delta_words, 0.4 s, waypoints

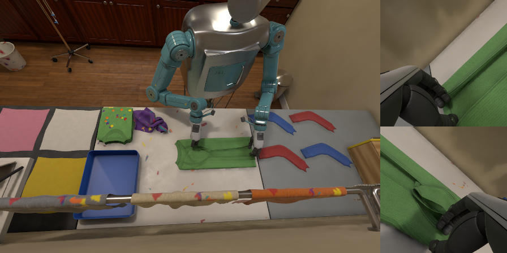R 102 876 356, 0 100 -1, -11 -1 -99, 21, tips 16 29 124, 21 64 125, 4 64 125. L 420 877 307, 1 98 -19, -4 19 98, 23, tips 16 -28 124, 21 -66 125, 4 -66 125. Base. Camera 905, 8 89 45, 100 -9 0

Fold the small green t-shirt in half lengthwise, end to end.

R left 2 up 8 away 15 tipaway 4 ccw 2 close 1t500500500i500501500m500500501 L left 4 up 9 away 20 tipaway 7 cw 2t500500500i500500500m500500500 B500500500
